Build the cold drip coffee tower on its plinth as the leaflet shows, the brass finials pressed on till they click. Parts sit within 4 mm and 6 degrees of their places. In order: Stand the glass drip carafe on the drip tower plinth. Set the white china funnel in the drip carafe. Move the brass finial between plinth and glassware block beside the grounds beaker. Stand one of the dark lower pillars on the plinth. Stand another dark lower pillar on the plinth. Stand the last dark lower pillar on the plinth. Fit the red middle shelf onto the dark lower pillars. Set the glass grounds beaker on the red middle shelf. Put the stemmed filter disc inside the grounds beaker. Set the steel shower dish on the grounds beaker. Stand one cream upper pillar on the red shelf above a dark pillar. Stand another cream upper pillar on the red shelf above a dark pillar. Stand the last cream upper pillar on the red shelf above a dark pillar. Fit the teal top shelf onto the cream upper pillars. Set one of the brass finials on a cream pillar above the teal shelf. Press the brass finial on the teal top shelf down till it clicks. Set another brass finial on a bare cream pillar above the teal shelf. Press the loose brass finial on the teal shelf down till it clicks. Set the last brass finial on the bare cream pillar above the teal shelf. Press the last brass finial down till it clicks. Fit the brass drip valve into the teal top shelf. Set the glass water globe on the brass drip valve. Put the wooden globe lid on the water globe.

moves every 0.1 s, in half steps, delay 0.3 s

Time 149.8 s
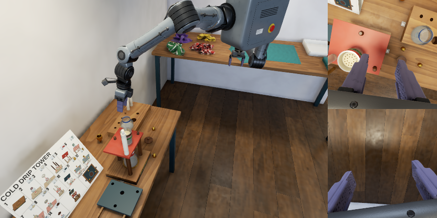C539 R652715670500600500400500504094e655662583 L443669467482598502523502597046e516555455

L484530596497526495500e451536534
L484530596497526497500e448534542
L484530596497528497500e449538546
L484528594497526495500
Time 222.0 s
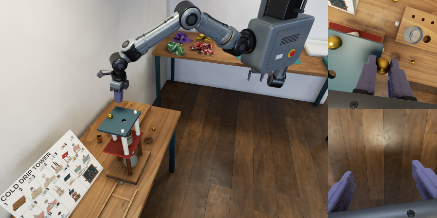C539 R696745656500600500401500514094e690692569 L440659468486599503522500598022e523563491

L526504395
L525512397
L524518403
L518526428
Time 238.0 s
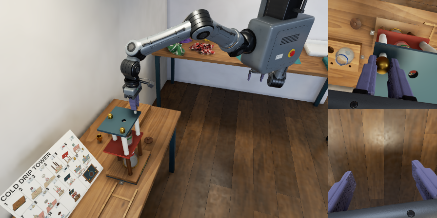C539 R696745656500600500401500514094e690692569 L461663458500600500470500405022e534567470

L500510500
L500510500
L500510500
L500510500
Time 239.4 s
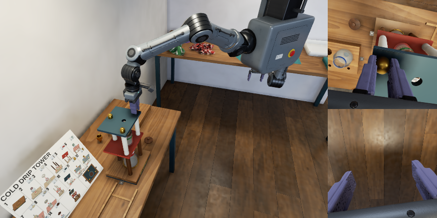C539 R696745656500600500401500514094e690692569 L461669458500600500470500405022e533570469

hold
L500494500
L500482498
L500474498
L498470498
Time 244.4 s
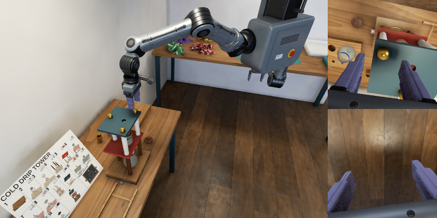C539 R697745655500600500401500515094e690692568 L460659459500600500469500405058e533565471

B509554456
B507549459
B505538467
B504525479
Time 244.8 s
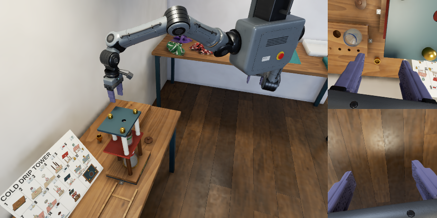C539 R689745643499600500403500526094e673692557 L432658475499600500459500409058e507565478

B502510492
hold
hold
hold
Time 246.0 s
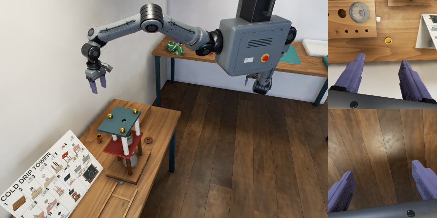C539 R683745633500600500407500536094e658692549 L410658493499600500449500414058e485565488

L472576496500530500500
L472584496500534500500
L474586496500536500500
L476588496500536502500
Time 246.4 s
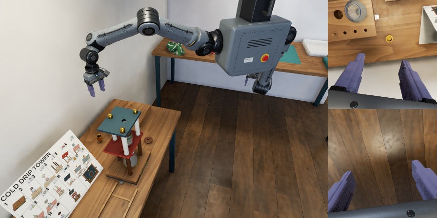C539 R683745633500600500407500536094e658692549 L405666493500600500439500421058e480571491

L476588496500536502500
L478588496500534500500
L480588496498534500500
L480588496498536502500
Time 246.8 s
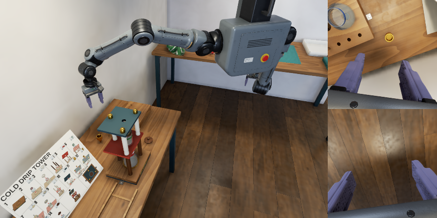C539 R683745633500600500407500536094e658692549 L400686492500600500420500440058e472584495

L480584494500534502500
L484568494500526502500
L488548494500520502500
L492524496500510500500
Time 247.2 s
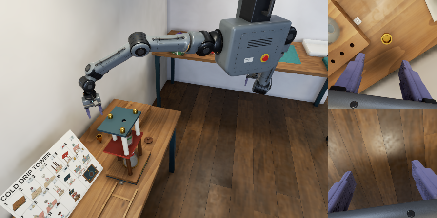C539 R683745633500600500407500536094e658692549 L395705491500600500407500464058e467601501

hold
hold
hold
hold
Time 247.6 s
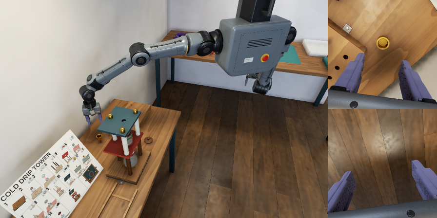C539 R683745633500600500407500536094e658692549 L393717490500600500402500479058e467614505

R500508500e500508500 L500508500e500506500
R500524500e500524500 L500524500e500520500
R500538500e502538500 L502540500e500536500
R500548500e504542498 L500548500e500548500
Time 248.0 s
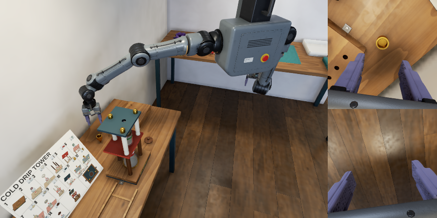C539 R683745633500600500407500536094e658692549 L392716490500600500402500478058e467614505

R500550500e506542498 L498548502e500550502
R500544500e502540500 L500546500e500544500
R502540500e500540500 L500540500e500538500
R500540500e500540500 L500538500e500538500
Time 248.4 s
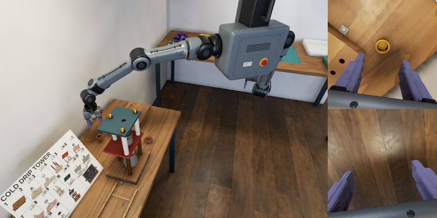C539 R683753633500600500407500536094e659699549 L392724490500600500402500478058e467622505

R500538500e498540500 L500538500e500536500
R500532500e494540502 L500532500e500532498
R500520500e490532502 L498520500e500520498
L498506500e498508500
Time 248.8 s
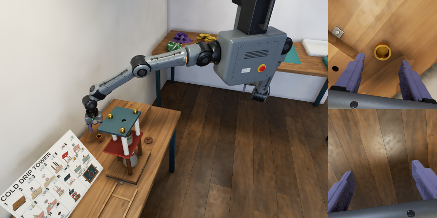C539 R683763633500600500407500536094e659708549 L392734490500600500402500478058e467631505

hold
R500500500
hold
hold
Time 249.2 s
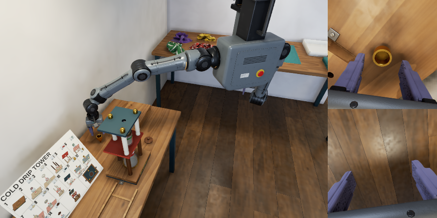C539 R683767633500600500407500536094e658715549 L392739490500600500402500478058e466636505

L500514500
L502528500
L504538502
L502538500
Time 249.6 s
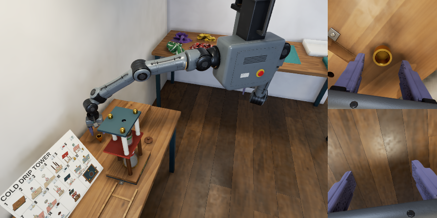C539 R683767633500600500407500536094e658714549 L392739490500600500402500478058e466636505

L500534500
L498524500
L498512500
hold
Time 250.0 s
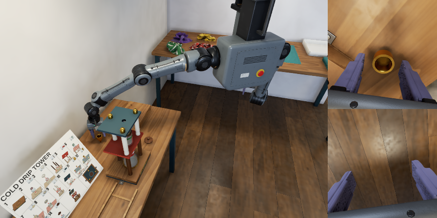C539 R683767633500600500407500536094e658714549 L393746490500600500402500478058e467645506

L500500500
L500500500500500502465
L500500500
L500500500
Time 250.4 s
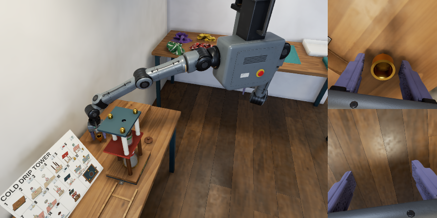C539 R683767633500600500407500536094e658714549 L393749490500600500402500478058e468650508

hold
hold
hold
hold
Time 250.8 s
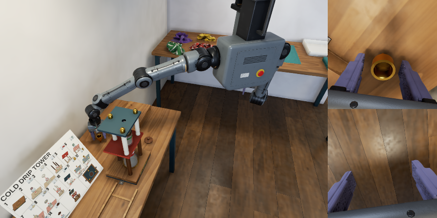C539 R683767633500600500407500536094e658714549 L393749490499600500402499478058e468649507

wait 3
R500498500 L500498500
R500492500e500492500 L500492500e500498502
R500482500e500482500 L500482500e502488502
R500474500e502472500 L498474500e500476500
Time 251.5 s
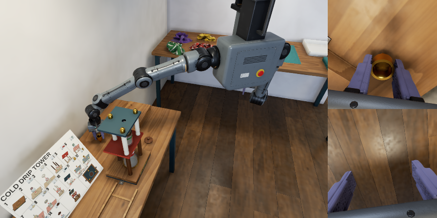C539 R683767633500600500407500536094e658714549 L393749490499600500402499478035e468649507

R500468500e502466500 L498466498e500466500
R500462500e500462500 L500458500e500456498
R498452500e496460502 L500450500e498446496
R498450500e494460502 L500450500e498446496
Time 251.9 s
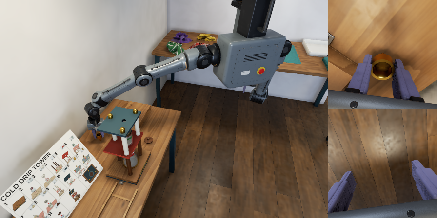C539 R683762633500600500407500536094e658711549 L393745490499600500402499478035e468646507

R500458500e498460502 L500456500e500456500
R502460500e500460500 L500458500e500458500
R502458500e500460500 L502460500e500456500
R500458500e500460500 L500458500e500456500
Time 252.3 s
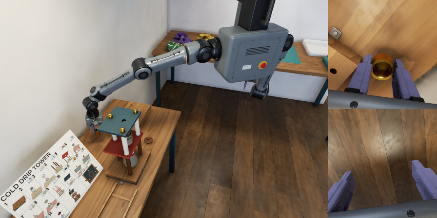C539 R682752633499600500407500536094e657702549 L392734490499600500402499478035e468635507

R498462500e502460500 L498460500e500462502
R500462500e500460500 L500460500e500460502
R500462500e502460500 L500462502e500462500
R500460500e500460500 L500458500e500458500
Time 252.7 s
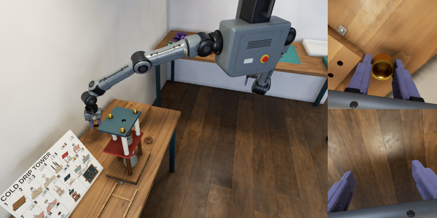C539 R683744633500600500407500536094e657693550 L393726490499600500402499478035e468625506

R500462500e500460500 L500458500e500460500
R500462500e502460500 L500460498e500462502
R500460500e500460498 L500460500e500460500
R500462500e500460498 L500462502e500460500
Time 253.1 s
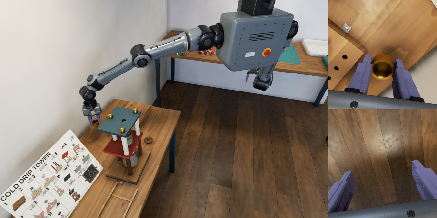C539 R683735633500600500407500536094e657684550 L393717491499600500402499478035e468617507

R498460500e500460500 L500460500e500460500
R500458500e498460500 L500458500e500458500
R500462500e500460500 L498460500e500462500
R500460500e500460500 L500458500e500458500
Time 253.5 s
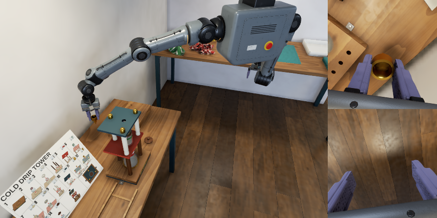C539 R683725633500600500407500536094e657675550 L393707491499600500402499478035e468608507

R500460500e500460500 L500460500e500458500
R500460500e500460500 L498458498e500458500
R500462500e500460500 L500460500e500460500
R500460500e500460500 L500460500e500460500
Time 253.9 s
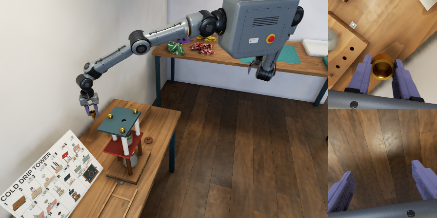C539 R683716633500600500407500536094e657666550 L393698490499600500402499478035e468599507

R500462500e500460498 L500462500e500464502
R500462500e502460498 L500462500e500464502
R500466498e504460498 L500466500e502468502
R500474500e508462498 L500472500e502478504
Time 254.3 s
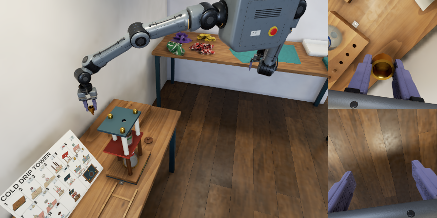C539 R683707633500600500407500536094e657657550 L393689490499600500402499478035e468590507

R500482500e506474498 L500482500e502486504
L500490500e500492502
Le500498500
R498498500 Le500500500
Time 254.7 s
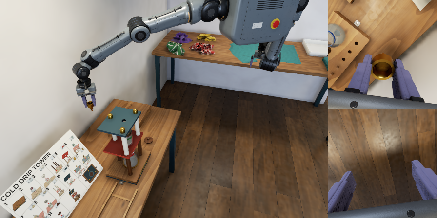C539 R683701633500600500407500536094e658648549 L393683491499600500402499478035e468583507

Le500496498
hold
hold
L498484498
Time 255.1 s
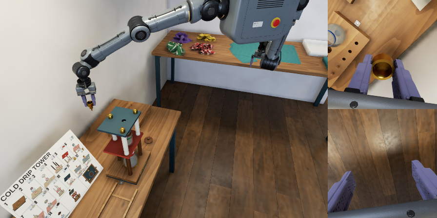C539 R683700633500600500407500536094e658647549 L393682490499600500402499478035e468583507

L498460498e492448486
L496430498e488402482
Re498500502 L498408502
L500396502
